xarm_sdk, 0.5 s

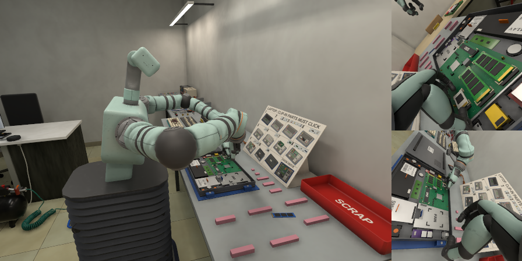R 449 -248 162, 0 0 -100, 57 82 0, 19, tips 14 17 90, 14 62 91, 5 36 63. L 525 29 24, -1 1 -100, 0 100 1, 23, tips 13 -14 91, 14 -64 92, 6 -37 58. Base. Camera 127 -943 534, 22 92 -32, 97 -25 -3
right.set_servo_cartesian([448.5, -248.4, 162.3, 179.8, -0.1, 145.0])
right.set_gripper_position(204)
right.move_thumb(14.0, 17.1, 90.4)
right.move_index(13.7, 61.8, 91.4)
right.move_middle(5.1, 36.4, 62.7)
left.set_servo_cartesian([524.8, 29.0, 23.8, 179.3, -0.6, -180.0])
left.set_gripper_position(247)
left.move_thumb(13.1, -14.2, 90.6)
left.move_index(13.5, -63.9, 91.6)
left.move_middle(5.6, -36.6, 58.4)
base.move(0.0, 0.0, 0.0)

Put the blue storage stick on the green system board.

right.set_servo_cartesian([457.0, -260.2, 152.8, 179.9, -0.2, 146.5])
right.set_gripper_position(201)
right.move_thumb(14.0, 17.0, 90.4)
right.move_index(13.6, 61.4, 91.6)
right.move_middle(5.1, 36.4, 61.9)
left.set_servo_cartesian([524.9, 29.3, 36.2, 179.3, -0.6, -180.0])
left.set_gripper_position(254)
left.move_thumb(12.8, -14.1, 90.4)
left.move_index(13.5, -65.5, 91.3)
left.move_middle(5.6, -36.6, 61.4)
base.move(0.1, 0.0, 0.0)
